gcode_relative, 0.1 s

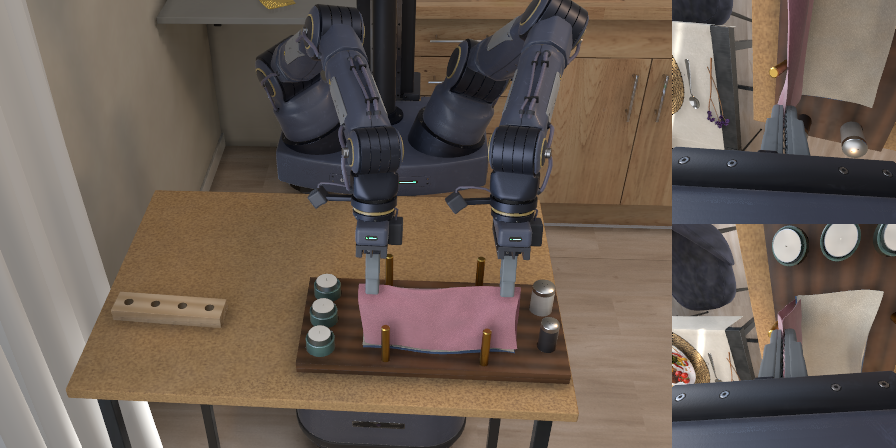R 661 11 155, 25 -1 -97, -97 1 -25, 2. L 662 221 160, 26 1 -97, -97 1 -26, 2. Base. Camera 1628 68 1026, -79 -9 -61, -9 100 -3

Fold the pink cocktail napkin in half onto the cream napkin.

T1 G91 G1 X-0.5 Y-1.2 Z-0.1 A0.0 B0.0 C0.0 S0.0
T2 G91 G1 X0.3 Y-1.1 Z0.7 A0.0 B0.0 C0.0 S0.0
